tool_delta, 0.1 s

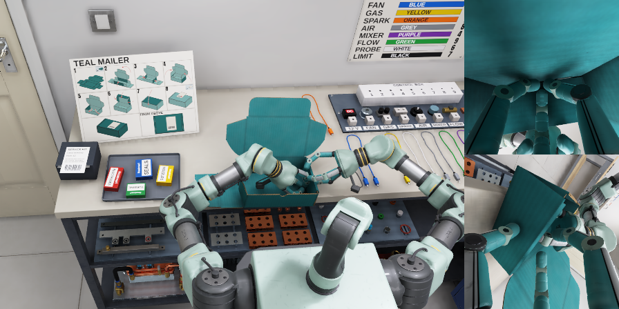R 303 1071 931, -89 44 -9, -44 -90 -5, 48, tips 0 -44 146, 23 13 146, -23 13 147. L 282 1131 931, 68 71 17, -47 25 85, 7, tips 0 12 147, 10 -6 147, -11 -5 146. Base. Camera 1977, 3 73 69, 100 -4 0

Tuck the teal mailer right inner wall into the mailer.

R503491516496502500491t500512499i498499498m503499498 L506500508500501501530t500500500i501500500m462478506 B500500500
